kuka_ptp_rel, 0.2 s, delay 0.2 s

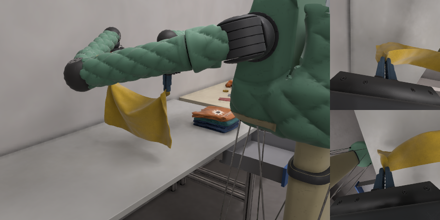R joints 83 21 -88 128 84 -94 16, 495 86 1142, 0 0 -100, 100 0 0, 4. L joints 73 30 -70 92 76 -102 -32, 844 86 1141, -1 0 -100, -100 0 1, 4. Torso joints 840. Base. Camera -353 1113 1473, 61 -73 -31, -77 -64 0

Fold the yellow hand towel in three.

R: PTP_REL {A1 -0.17, A2 -0.67, A3 -0.18, A4 -0.04, A5 -0.26, A6 0.02, A7 0.62}
R: GRIP(4.0)
L: PTP_REL {A1 0.04, A2 0.08, A3 0.03, A4 -1.03, A5 -0.17, A6 0.22, A7 -1.09}
L: GRIP(4.2)
